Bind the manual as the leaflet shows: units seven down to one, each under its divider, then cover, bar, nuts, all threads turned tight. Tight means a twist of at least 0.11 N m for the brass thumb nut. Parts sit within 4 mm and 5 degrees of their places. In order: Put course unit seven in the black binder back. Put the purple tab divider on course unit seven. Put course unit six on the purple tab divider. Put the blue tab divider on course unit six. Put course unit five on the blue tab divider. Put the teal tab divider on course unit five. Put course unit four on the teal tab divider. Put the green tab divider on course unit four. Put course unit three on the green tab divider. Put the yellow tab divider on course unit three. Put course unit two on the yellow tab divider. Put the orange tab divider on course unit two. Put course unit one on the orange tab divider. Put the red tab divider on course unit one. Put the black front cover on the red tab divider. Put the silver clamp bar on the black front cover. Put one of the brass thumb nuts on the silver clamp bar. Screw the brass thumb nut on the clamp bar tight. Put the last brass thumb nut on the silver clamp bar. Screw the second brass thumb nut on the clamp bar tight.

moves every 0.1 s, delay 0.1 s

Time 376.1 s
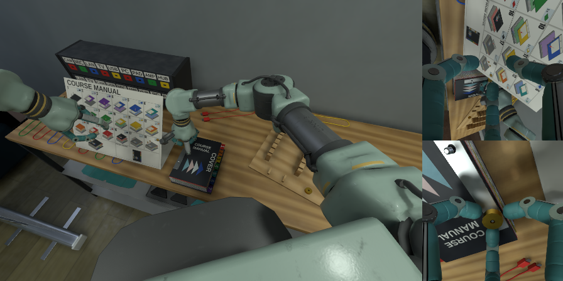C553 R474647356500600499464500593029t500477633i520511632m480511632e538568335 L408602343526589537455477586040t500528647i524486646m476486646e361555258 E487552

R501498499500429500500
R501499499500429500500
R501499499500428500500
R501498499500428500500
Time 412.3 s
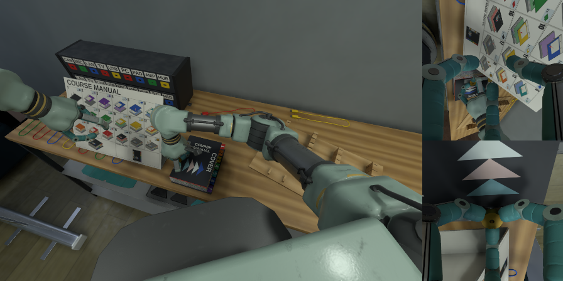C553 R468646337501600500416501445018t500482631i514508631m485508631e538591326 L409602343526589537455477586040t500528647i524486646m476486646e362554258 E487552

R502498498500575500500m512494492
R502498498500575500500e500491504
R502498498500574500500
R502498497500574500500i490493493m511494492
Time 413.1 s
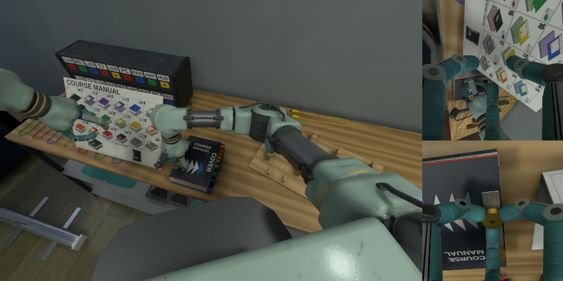C553 R468646337501600500450501587018t500482631i515508631m486508631e538584329 L408602343526589537455477586040t500528647i524486646m476486646e362554258 E487552

R501498497500575500500e498490504
R501498497500574500500
R500498498500558500500
R500497498500536500500
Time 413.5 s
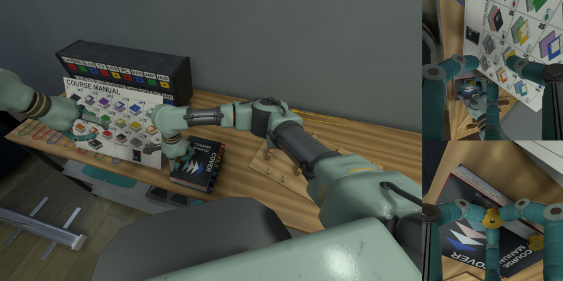C553 R468646337500600499529500596018t500482631i515508631m486508631e538581331 L408602343526589537455477586040t500528647i524486646m476486646e361554258 E487552

hold
hold
hold
hold
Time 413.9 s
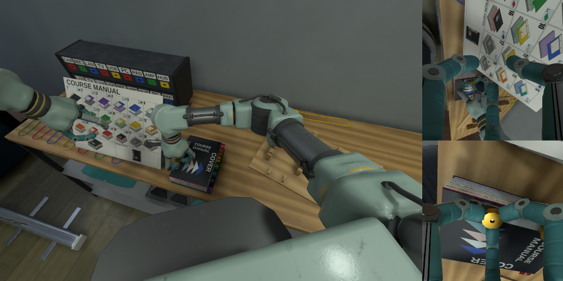C553 R468646337500600499549500587018t500482631i515508631m486508631e538579331 L408602343526589537455477586040t500528647i524486646m476486646e361554258 E487552

Rt500505497i493496495m507496495
R499497497501496501500t500501499i498499499m502499499
R499497497501477501500t500499500i501500500m499500500
R500497497501455501500t500497500i502501500m498501500e499510496
R500498498500436500500t500496500i503501500m498501500
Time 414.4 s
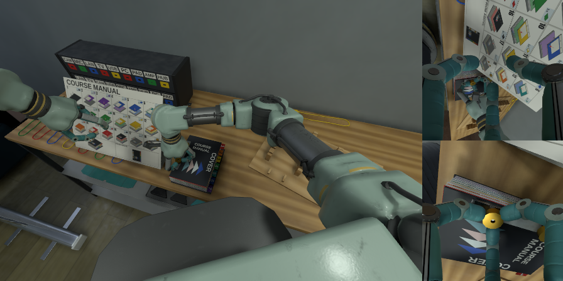C553 R468646337500600500540500592021t500481631i516510632m484509632e538579331 L408602343526589537455477586040t500528647i524486646m476486646e361554258 E487552

R500499498500428500500m499501499
R501499499500426500500
R501499499500426500500
R501499499500425500500e498513494
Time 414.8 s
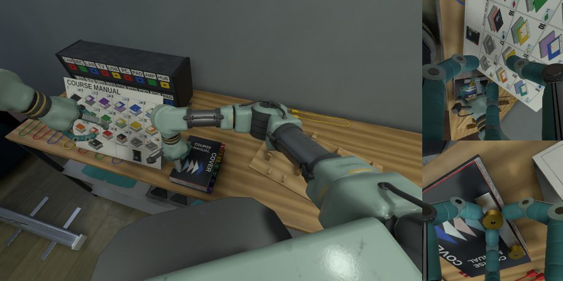C553 R468646337500600500465500594027t500478631i518511632m481510632e538583330 L408602343526589537455477586040t500528647i524486646m476486646e362554258 E487552

R501498499500425500500m501500499
R501499499500425500500
R501499499500425500500
R501499499500425500500e497512494
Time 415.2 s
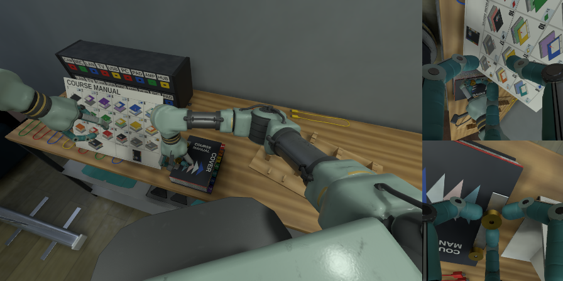C553 R468646337500600499408500539027t500478631i519511632m481510631e538586329 L408602343526589537455477586040t500528647i524486646m476486646e362554258 E487552

R501499499500425500500i501500500
R502498499500425500500t500500501i501501500m499501501
R501498499500425501500t500499501
R501498499500426501500m498501501e497512493
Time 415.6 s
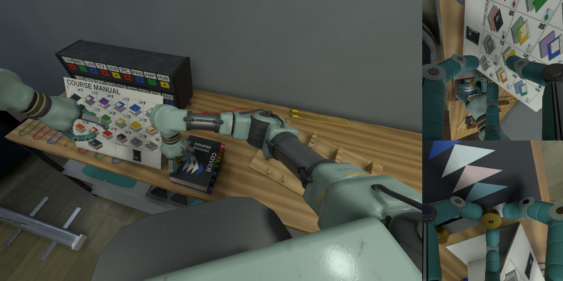C553 R468646337501600500405500468027t500478631i519511632m482511631e537589327 L408602343526589537455477586040t500528647i524486646m476486646e362554258 E487552

R501499499500426500500i501500501m499501501
R501499499500426500500
R501499499500425500500
R501498500500425500500e496511493
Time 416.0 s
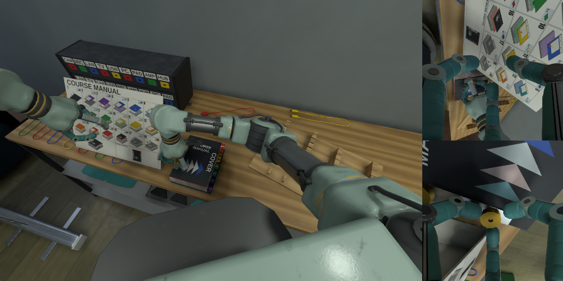C553 R468646337501600499467500406030t500477632i520511633m480512632e537593325 L408602343526589537455477586040t500528647i524486646m476486646e362554258 E487552

R502498499500425500500
R502499499500425500500
R502499499500425501500
R501498499500425501500e496511492
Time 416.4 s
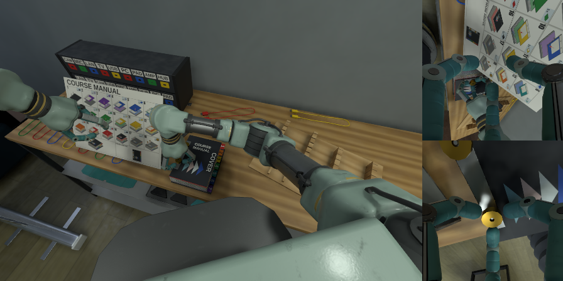C553 R468646337501600500547499412030t500477632i520511633m480512632e536595323 L408602343526589537455477586040t500528647i524486646m476486646e362554258 E487552

R501499499500429501500
R501498499501448500500
hold
R501498499500488500500
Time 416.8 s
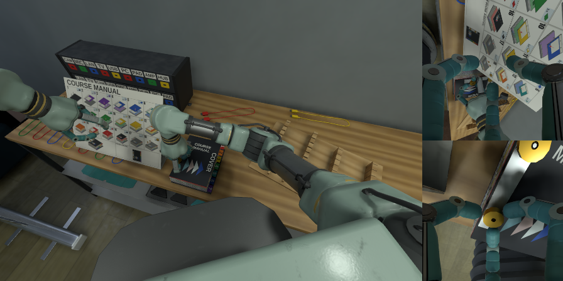C553 R468646337500600500593500463030t500477632i520511633m480512632e535599321 L408602343526589537455477586040t500528647i524486646m476486646e362554258 E487552

hold
hold
hold
hold
Rt500505501i495498500m504497501
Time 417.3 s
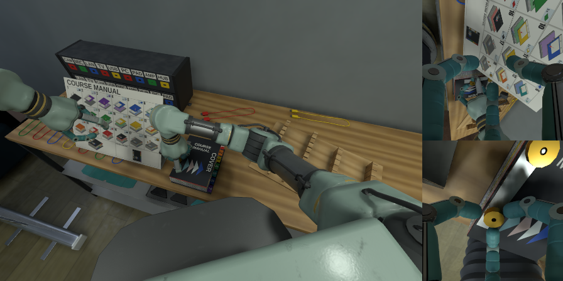C553 R468646337500600500595500469030t500477632i520511633m480512632e535599321 L408602343526589537455477586040t500528647i524486646m476486646e362554258 E487552

R502499500
Rt500505500m504497500
Rt500503498i494497496m505497496
R502500499500500501500t500506494i489493491m510494491
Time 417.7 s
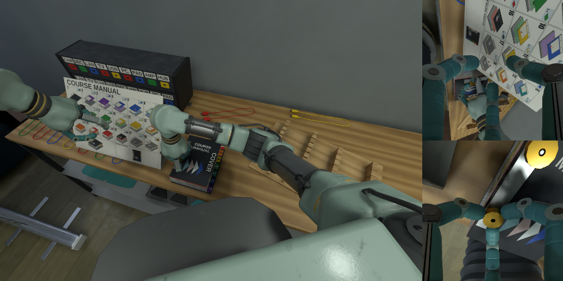C553 R468646337500600500595500469022t500481633i517510633m484509633e535599321 L408602343526589537455477586040t500528647i524486646m476486646e362554258 E487552

R502500499501504501500t500504496i491495493m508496493
R501499499501523501500t500506497i491494495m508495495
R501498499501545500500t500507497i490494495m509495496e499496503
R501498500500563500500m509495495
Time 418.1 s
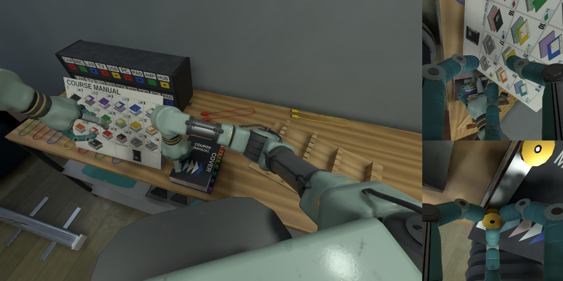C553 R468646337500600501591500458019t500482631i515509631m485508631e536599321 L408602343526589537455477586040t500528647i524486646m476486646e362554258 E487552

R501498500500571500500
R501498500500574500500e500491505
R501498499500574500500m508495495
R502498499500575500500
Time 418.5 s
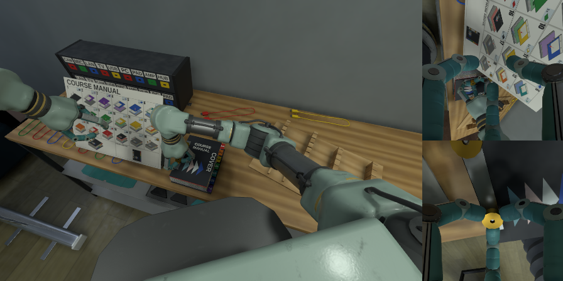C553 R468646337500600501537500407018t500482631i515509632m486509631e536596323 L408602343526589537455477586040t500528647i524486646m476486646e362554258 E487552

R502498499500575500500t500505497i492495495m506495496
R502498499500575500500t500505498i493496496m505496497e500492505
R502498499500575500500t500504498i494496496
R502499499500575500500i495496497m505497497
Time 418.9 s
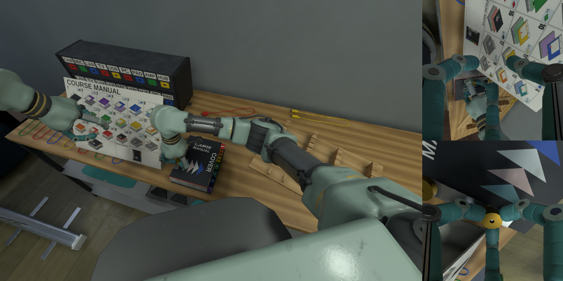C553 R468646337501600500458501409019t500482632i515509632m485508632e537593325 L408602343526589537455477586040t500528647i524486646m476486646e362554258 E487552

R502498499500575500500t500504498
R502499499500575500500i496496497m505497497e500491504
R502498499500575500500
R502499499500574500500m504497498
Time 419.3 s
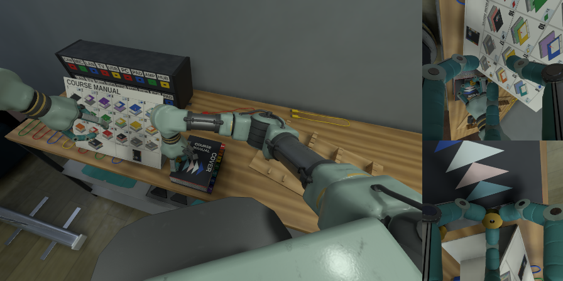C553 R468646337501600500409501459019t500482632i515509632m485508632e537590327 L409602343526589537455477586040t500528647i524486646m476486646e362554258 E487552

R502499499500574500500e500492504
R502499498500574500500
R502499498500575500500t500503498
R501498498500575500500e500492503
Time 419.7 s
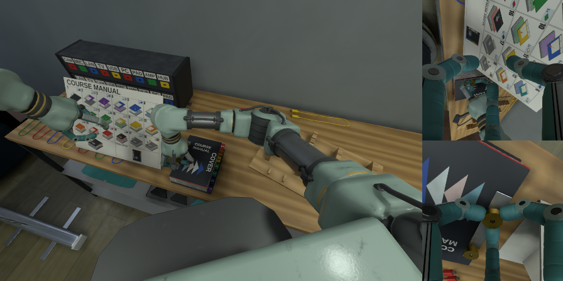C553 R468646337501600499412501548019t500482632i515509632m485509632e538587328 L408602343526589537455477586040t500528647i524486646m476486646e362554258 E487552

R501498498500575500500
R501499498500575500500
R501499498500575500500
R501499498501575500500e499491503
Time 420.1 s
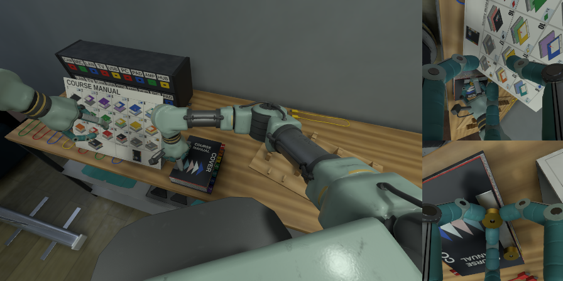C553 R468646337500600499475501597019t500482632i515509632m485509632e538584329 L408602343526589537455477586040t500528647i524486646m476486646e362554258 E487552

R501498498501571500500
R501498498500552500500t500504498i494496497m505496497
R501498499500530501500i494496496
hold
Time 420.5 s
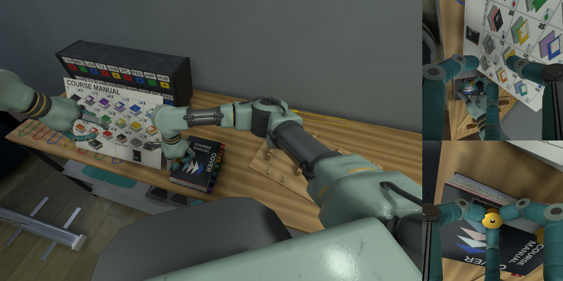C553 R468647337500600500544500590019t500482632i516509632m485509632e538581331 L408602343526589537455477586040t500528647i524486646m476486646e361555258 E487552

hold
Rt500502499i496498498m502497499
hold
Rt500501499i498499499m501499499
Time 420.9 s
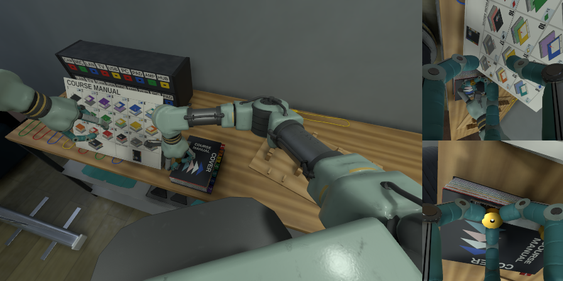C553 R468646337499600500549501587020t500482632i515509632m484508632e538580331 L408602343526589537455477586040t500528647i524486646m476486646e361555258 E487552

R501499498500500499500t500501500i500499500m501500500
R501499498500488499500t500499500i501500500m499501500
R501499498501466499500t500497500i502501500m498501500
R501499499500445500500t500496500i503501500m497502500e498511496
